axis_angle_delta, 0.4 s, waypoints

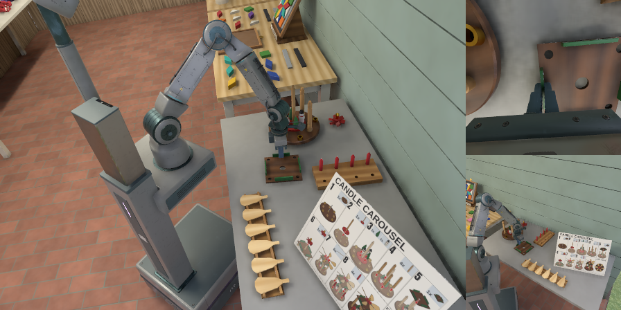R 369 -311 23, 0 0 -100, -80 -61 0, 4. Base. Camera -507 -927 1027, 51 53 -67, 62 -78 -14

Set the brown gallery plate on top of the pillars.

position: 0.1 0.0 2.1; gripper: 0.0
base: 0.0 0.0 0.0
